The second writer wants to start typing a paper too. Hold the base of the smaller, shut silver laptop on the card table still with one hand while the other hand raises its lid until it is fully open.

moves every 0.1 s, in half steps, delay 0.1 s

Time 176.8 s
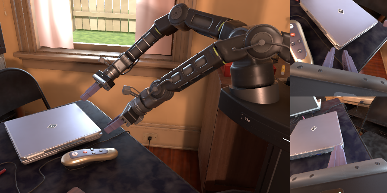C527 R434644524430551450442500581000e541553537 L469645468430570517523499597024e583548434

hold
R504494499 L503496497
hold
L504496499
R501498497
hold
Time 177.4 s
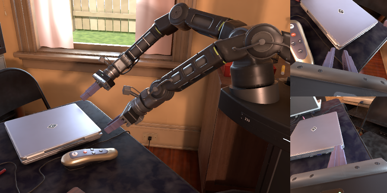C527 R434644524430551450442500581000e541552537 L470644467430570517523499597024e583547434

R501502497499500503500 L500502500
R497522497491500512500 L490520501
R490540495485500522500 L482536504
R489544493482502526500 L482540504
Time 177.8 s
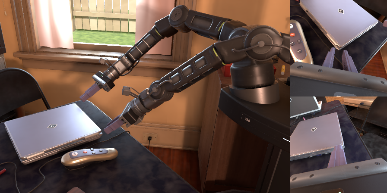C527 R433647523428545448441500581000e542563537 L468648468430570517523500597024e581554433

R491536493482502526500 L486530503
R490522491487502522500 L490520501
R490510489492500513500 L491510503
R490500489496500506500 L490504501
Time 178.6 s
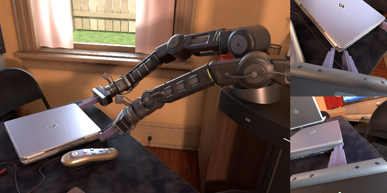C527 R428655521421524444442500581000e541583532 L463654469430570517524500597024e580567430

R495480493
R500474487 L499498498
R503466484
R507458478
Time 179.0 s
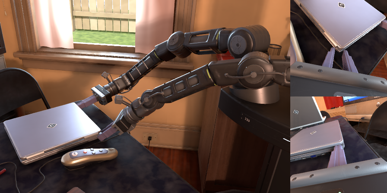C527 R428652519421525444442500582000e542577535 L463655469430570517524499597024e580567430

R510456473
R509470478
R504484486
hold
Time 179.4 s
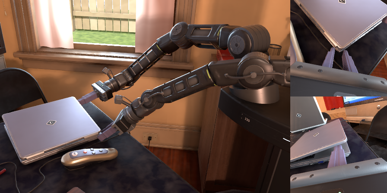C527 R429646516421525445443500582000e544571538 L463655469430570517524500597024e580567430

hold
R504474488499494503500 L499498498
R506454481499488503500
R511436473500480500500
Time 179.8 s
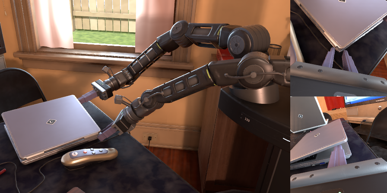C527 R430642515423525442440500580000e544568539 L463655469430570517524500597024e580567430

R516420462500474500500 L497498499
R523406451500470500500
R529404443499466498500
R535406437501466497500
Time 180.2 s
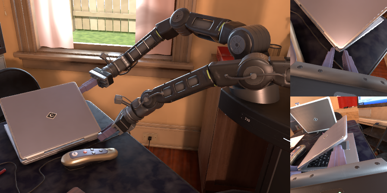C527 R434624508436527428425500566000e542554538 L462655469430570517523500597025e580568429

R539410431503466497500 L496496499
R543416425505466496500
R547422422506466498500
R552430418506466498500
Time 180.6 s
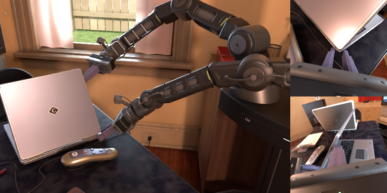C527 R444607494457532416411500546000e542538534 L462655469431570517523500597025e580569429

R555436417508466497500
R560446413509466497500
R563456410511466496500
R564468411511468496500
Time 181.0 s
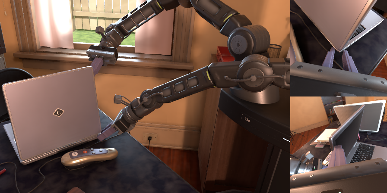C527 R456596475479541411403499523000e542524526 L462655469431570517523500597025e580569429

R566480411512468498500
R565492409514468497500
R564502411516470498500
R555508423515474499500
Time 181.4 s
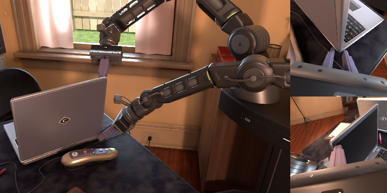C527 R469595456500551414400500500000e542516519 L462655469431570517523500597025e580569429

R546512439513480500500
R535512456509486501500
R525508470504490501500
R514504485503494501500
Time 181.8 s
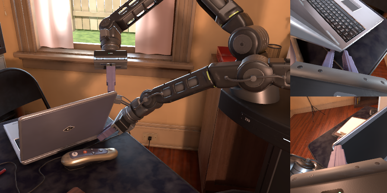C527 R477597446510557418401500488000e541513515 L462655469431570517523500597025e580569429

hold
hold
hold
R496492518500508500500 L512496498
R491484539500516500540 L527492497501500502525
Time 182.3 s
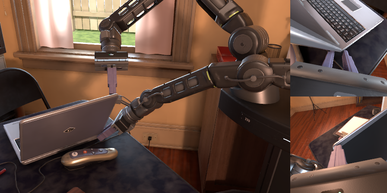C527 R477597445510557419401500488000e542512515 L462655469430570517523500597024e580567430

R488476557500522500540 L547482502
R487472566500526500540 L561472504
R486472567500526500540 L565464503
R486474562500524500540 L561460506
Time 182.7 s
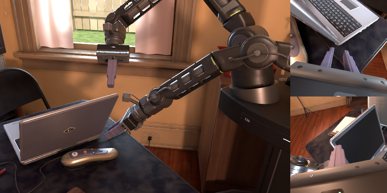C527 R474593458495557418400500506004e549506515 L473651470430569517524499597038e586549440

R489478553500522500540 L554462508
R490482544500518500533 L546466509
R494486530500512500500 L532474508
R496492518500508500500 L519484506
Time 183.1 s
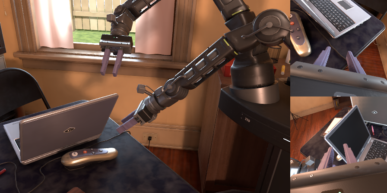C527 R471588470483558420402500521040e554503515 L483643471430569518524499597050e593538445

R499496509 L510494503
hold
hold
hold
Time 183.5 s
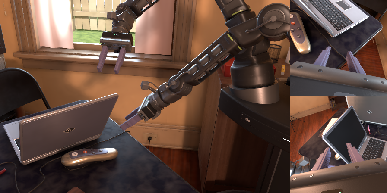C527 R470588471481557420403500523050e554503515 L485642472430569517523500597050e594537446

hold
hold
hold
hold
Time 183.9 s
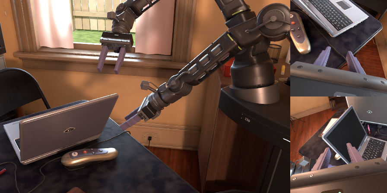C527 R470588471481557420403500523050e554503515 L485642472430569517524500597050e594537446

hold
hold
hold
hold
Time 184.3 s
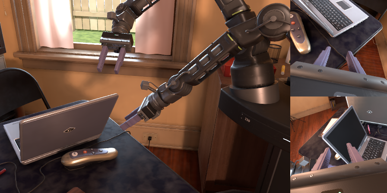C527 R470588471481557420403500523050e554503515 L485642472430569517524500597050e594537446

done
